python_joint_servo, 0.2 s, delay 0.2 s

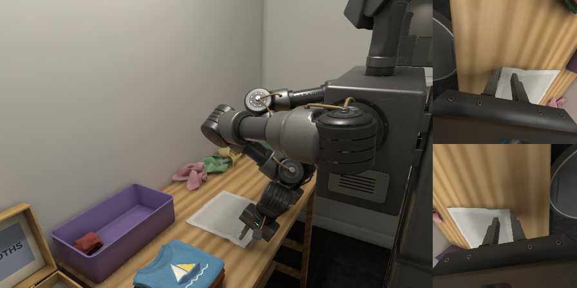R joints 85 -22 -139 131 -83 -44 163, 331 -83 32, 43 0 -90, -90 0 -43, 24. L joints 84 -18 -147 137 -84 -53 167, 334 140 32, 43 0 -90, 90 -1 43, 27. Torso joints 756. Base. Camera -9 794 662, 52 -77 -37, -83 -55 -4
right.servo_j([1.487, -0.381, -2.426, 2.287, -1.452, -0.773, 2.842])
right.gripper.move(0.024)
left.servo_j([1.475, -0.312, -2.568, 2.397, -1.461, -0.930, 2.921])
left.gripper.move(0.027)
torso.move(0.756)
base.move(0.000, 0.000, 0.000)

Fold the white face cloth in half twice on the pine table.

right.servo_j([1.556, -0.296, -2.310, 2.349, -1.384, -0.687, 2.718])
right.gripper.move(0.029)
left.servo_j([1.573, -0.224, -2.461, 2.453, -1.323, -0.834, 2.731])
